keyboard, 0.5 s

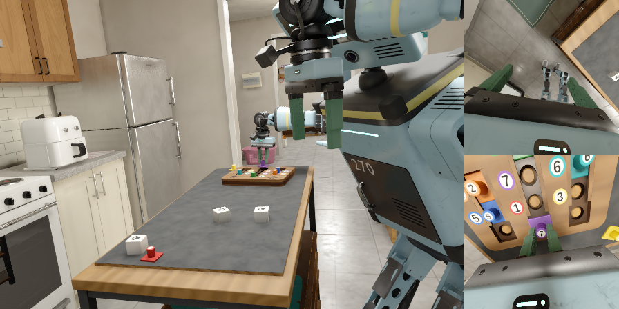R 120 353 1656, -6 100 3, -91 -7 40, 21. L 129 87 566, 0 100 0, -26 0 97, 110. Base. Camera 1275, -2 18 98, 100 10 0

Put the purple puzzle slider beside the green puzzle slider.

R> d1 f11 x6
